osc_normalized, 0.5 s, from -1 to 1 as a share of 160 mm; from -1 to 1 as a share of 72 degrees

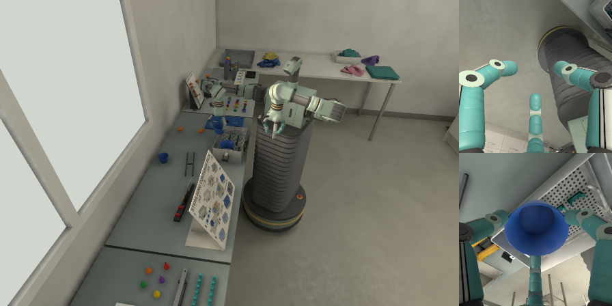R 358 -332 187, 0 0 -100, -68 73 0, 78, tips 0 -46 147, 41 24 146, -41 23 146. L 441 93 344, 0 0 -100, 0 -100 0, 54, tips 0 35 146, 30 -17 146, -30 -17 146. Base. Camera 1548 558 1143, -65 -44 -63, -57 82 2

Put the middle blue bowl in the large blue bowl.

[0.096, 0.369, -0.069, -0.003, 0.002, 0.107, 0.10, 0.000, 0.000, 0.000, 0.000, 0.000, 0.000, 0.000, 0.000, 0.000, 0.003, 0.002, -0.001, 0.000, 0.000, 0.000, 0.24, 0.000, 0.000, 0.000, 0.000, 0.000, 0.000, 0.000, 0.000, 0.000, 0.000, 0.000, 0.000]
